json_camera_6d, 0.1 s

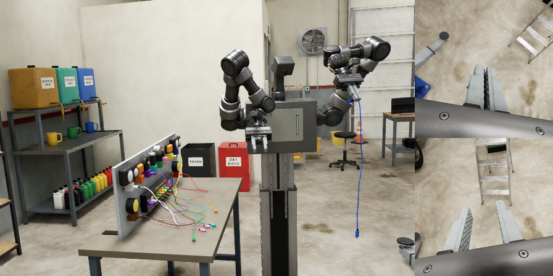R 215 44 1482, -4 62 -78, -100 4 8, 33. L 623 -167 1513, 17 81 -56, -98 8 -18, 3. Base. Camera 1584, -5 -98 -17
{"right": {"position": [0.215, 0.044, 1.482], "rotation": [-0.078, -0.781, -0.619, -0.996, 0.037, 0.078], "gripper": 0.033}, "left": {"position": [0.623, -0.167, 1.513], "rotation": [0.096, -0.581, -0.809, -0.981, 0.084, -0.176], "gripper": 0.003}, "base": [0.000, 0.000, 0.000]}

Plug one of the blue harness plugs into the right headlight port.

{"right": {"position": [0.215, 0.044, 1.483], "rotation": [-0.078, -0.781, -0.619, -0.996, 0.037, 0.078], "gripper": 0.033}, "left": {"position": [0.623, -0.167, 1.513], "rotation": [0.096, -0.581, -0.808, -0.981, 0.084, -0.176], "gripper": 0.004}, "base": [-0.004, 0.000, 0.000]}
